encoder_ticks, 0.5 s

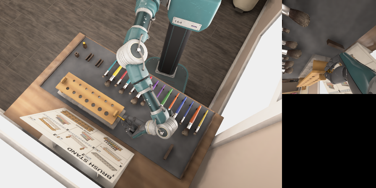R joints 90 1 -119 56 73 -104 -7, 590 -118 95, -24 -96 -12, 45 0 -89, 3, tips 15 38 124, 24 53 124, 7 59 125, -10 43 56, -22 41 51. Torso joints 657. Base. Camera 849 -14 1083, -37 -7 -92, -31 95 6
3067,2056,690,2680,2879,863,1970,3,15,38,124,24,53,124,7,59,125,-10,43,56,-22,41,51,657,0,0,2048

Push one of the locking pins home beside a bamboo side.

3063,2066,680,2691,2871,857,1969,0,14,50,120,23,53,124,6,48,120,-11,42,56,-22,41,51,657,0,0,2048
